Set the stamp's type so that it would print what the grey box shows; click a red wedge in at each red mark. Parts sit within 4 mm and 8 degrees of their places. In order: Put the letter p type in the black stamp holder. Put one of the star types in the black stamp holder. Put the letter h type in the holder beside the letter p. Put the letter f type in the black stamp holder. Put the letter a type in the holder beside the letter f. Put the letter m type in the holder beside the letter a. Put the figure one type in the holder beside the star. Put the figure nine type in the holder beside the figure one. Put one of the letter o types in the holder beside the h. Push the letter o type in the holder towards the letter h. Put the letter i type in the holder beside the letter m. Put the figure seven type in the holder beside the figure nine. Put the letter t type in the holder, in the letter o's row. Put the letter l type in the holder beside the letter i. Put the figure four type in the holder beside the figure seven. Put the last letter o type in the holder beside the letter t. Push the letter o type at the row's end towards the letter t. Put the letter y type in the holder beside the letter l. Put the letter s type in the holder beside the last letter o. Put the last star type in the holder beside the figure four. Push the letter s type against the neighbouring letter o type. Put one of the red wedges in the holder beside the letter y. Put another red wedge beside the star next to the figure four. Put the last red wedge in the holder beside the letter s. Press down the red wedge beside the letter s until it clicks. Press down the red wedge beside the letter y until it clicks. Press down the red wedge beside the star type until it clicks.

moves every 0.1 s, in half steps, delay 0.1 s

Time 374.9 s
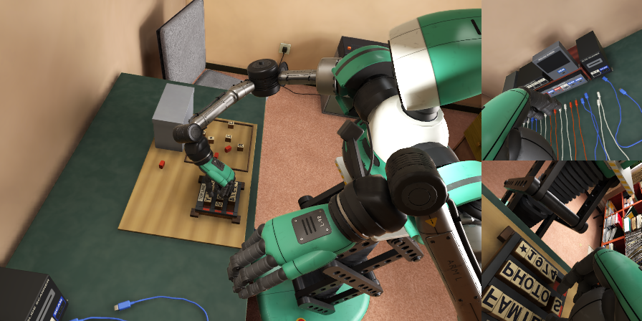C548 R509711405495598479598500480014t514526624i515568626m506543570r490541562l478541556e537657478 L527615306501600500598499519096t515512623i521394624m504394625r487393622l472396602e604622274

R482498647512582494500m500500502e575474626
R482498651512586489500r500500502e582468613
R482500651511586487500m500500502r500500502l500500501e585464598
R478502649510586488500m500500502e583460581
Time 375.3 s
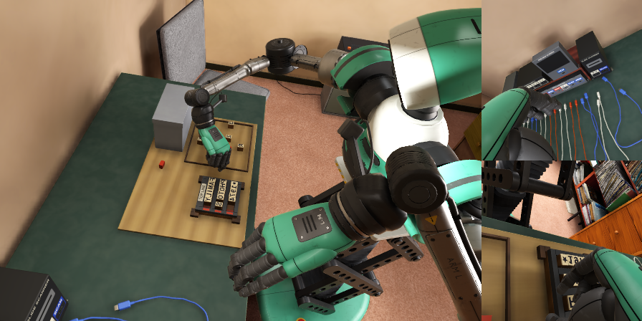C548 R506711433491599490575500434014t514526624i515568626m506543572r490541564l479539559e551651503 L528615307501600500598499519096t515512623i521394624m504394625r487393622l472396602e604622274

R477508643507582487500r500500502e575460562
R481516632505574488500
R487520600504554491500
R493518565503534494500
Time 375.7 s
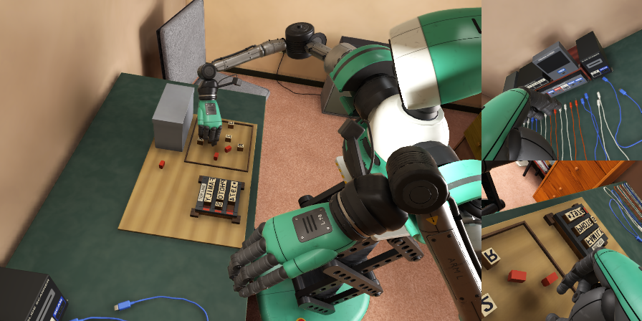C548 R501713465498600500520500402014t514526624i515568626m506543574r490541566l479539560e567643517 L528614307501600500598499519096t515512623i521394624m504394625r487393622l472396602e605621274

R495510530501516497500
hold
hold
hold
